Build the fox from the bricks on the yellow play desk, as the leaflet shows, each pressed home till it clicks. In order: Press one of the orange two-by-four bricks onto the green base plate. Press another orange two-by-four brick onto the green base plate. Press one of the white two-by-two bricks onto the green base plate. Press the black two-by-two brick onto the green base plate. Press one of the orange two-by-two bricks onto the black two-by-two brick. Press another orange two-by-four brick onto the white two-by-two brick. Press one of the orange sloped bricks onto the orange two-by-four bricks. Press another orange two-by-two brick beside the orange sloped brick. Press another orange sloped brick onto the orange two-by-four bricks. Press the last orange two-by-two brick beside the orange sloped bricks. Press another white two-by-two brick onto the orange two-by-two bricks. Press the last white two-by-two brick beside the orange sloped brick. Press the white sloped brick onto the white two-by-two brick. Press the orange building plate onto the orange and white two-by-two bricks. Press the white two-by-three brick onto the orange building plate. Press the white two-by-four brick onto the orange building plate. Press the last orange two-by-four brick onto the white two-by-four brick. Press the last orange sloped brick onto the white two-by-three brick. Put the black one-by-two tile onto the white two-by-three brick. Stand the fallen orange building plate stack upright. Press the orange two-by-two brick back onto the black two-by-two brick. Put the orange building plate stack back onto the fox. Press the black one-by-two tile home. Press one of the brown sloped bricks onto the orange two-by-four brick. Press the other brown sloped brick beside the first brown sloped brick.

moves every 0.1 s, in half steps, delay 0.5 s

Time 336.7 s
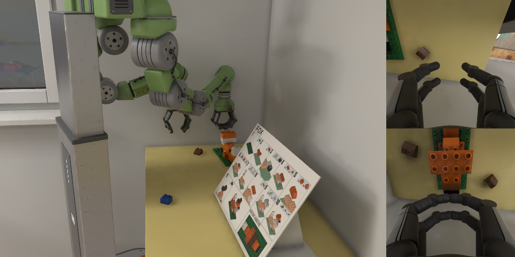C519 R537636645502600503403503475000t519493630i518504629m482505630r482494631e499589576 L484631630500600500403500476041t518529647i518471646m482472646r482529646e411585608

R498480488t500513491i500481486m500480484r500519484
R498470473t499514490i500480484m500479482r500521482
R497472444499500503500t499509494i500485490m500484488r500516488 L504506499502504499500
R495482413t500505497i500491494m500490493r500510493 L515510499502514499500e519510506
R491494389t501500500i500497499m500496498r500503498 L537524505506534500500
R491504375496500501500t500497502i500502502m500502501r500498501 L564538509511554501500
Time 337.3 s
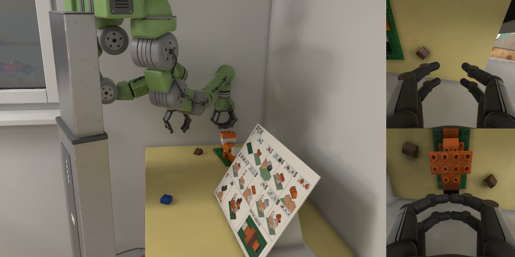C519 R537635644502600503403503475000t519491629i518505629m482506630r482494630e499589576 L484631630500600500403500476041t518529647i518471646m482472646r482529646e411585608

R491508370t500497501i500503501 L583554511513572500500
R491508370497500503500m500501500 L593560514513582496500
R491508370t500503498i500496497m500496497r500504497 L580558514513572494500
R491508375494500502500t500511493i500485489m500486489r500514489 L558550511510554492500
R490508392t500501502i500501502m500503502r500497502 L531532505506530494500
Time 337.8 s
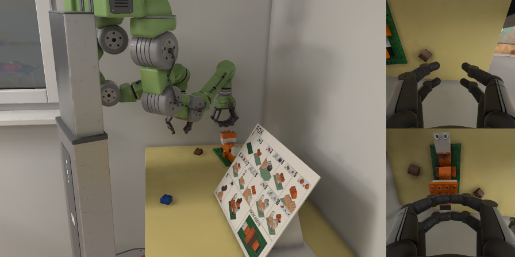C519 R536628630502600503403502475000t518493628i518504628m482505628r482495628e495592563 L486633630500600501401500484041t518529647i518471646m482472646r482529646e415589609

R490508413i500503503r500496503 L511516501503512497500
R494506443i500503503 L503508501
R497506472t500502500m500501501r500499501
Rm500499500
R499506498t500503500i500499500m500498500r500502500
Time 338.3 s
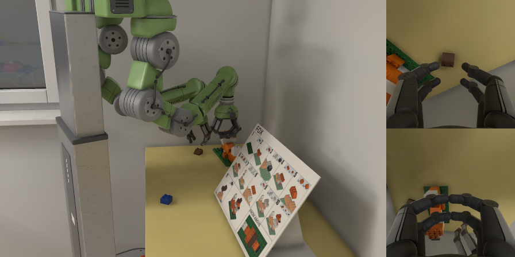C519 R534629592501600502403501475000t519492628i518504627m482506628r482494628e483596539 L509648635505599511413499549041t518529647i518471646m482472646r482529646e430600613

Rt500504496i500492494m500493495r500507495
Rt500511491i500482486m500483487r500517487 L497502499
Rt500513489i500480483m500482485r500518485
Rt500508494i500487491m500488492r500512492
Rt500503498i500493496m500494497r500506497
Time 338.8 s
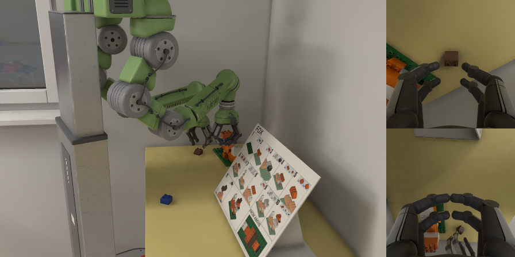C519 R533629578500600500403500475000t519492631i518507631m482509630r482491630e478595531 L511650635507599512416500554041t518529647i518471646m482472646r482529646e431601613

Rt500498500i500499499m500500501r500500501
R498506501t500497501i500501501m500502501r500498501
hold
Ri500501500e496452495
Rt500506496i500491494m500491494r500510494e496452495
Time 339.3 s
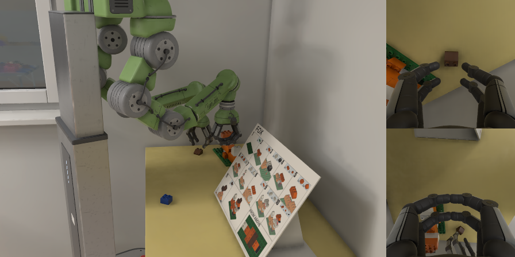C519 R533630578500600500403500475000t519494629i518505628m482506628r482494628e478595531 L511650635507599512416500554041t518529647i518471646m482472646r482529646e431601613

Rt500513490i500482485m500481486r500519486e496452495
Rt500515488i500479482m500478483r500522483
Rt500498503i500504503m500500503r500500503 L498504501
Rt499497503 L498508501
L498514501
Rt500495500i500505501m500502500r500498500 L498520501
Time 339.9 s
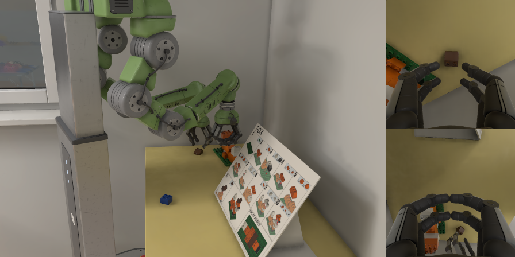C519 R533630578500600500403500475000t519492629i518505628m482506628r482493628e478595531 L511650635507599512416500554041t518529647i518471646m482472646r482529646e431601613

Rt500504496i500493494m500491493r500508493 L497524499
Rt500512491i500482486m500482485r500518485 L497524499
Rt500517488i500477481m500477480r500523480 L500520500t500494500i500505500m500505500r500495500
Rt500512492i500483487m500481484r500519484 L500516500t500488500i500511500m500511500r500489500
Rt500507496i500488492m500486490r500514490 L499510498i500511500m500512500r500488500
